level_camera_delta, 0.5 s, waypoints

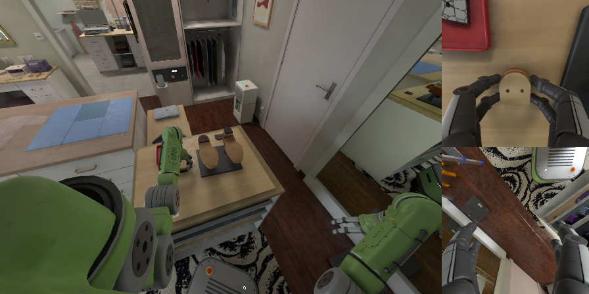R 528 657 143, 0 100 0, -94 0 34, 126, tips 18 -74 147, 18 74 147, -18 74 147, -18 -74 147. L -225 715 506, 0 100 0, 96 0 28, 46, tips 19 31 146, 18 -32 146, -18 -32 146, -18 32 146. Base. Head 20 47. Camera 756, 0 73 68, 100 0 0

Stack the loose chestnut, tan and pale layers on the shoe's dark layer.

R500500500500500500500i500500500m500500500r500500500 L532354530501502500485t500484496i500523493m500524493r500477493 B500500500
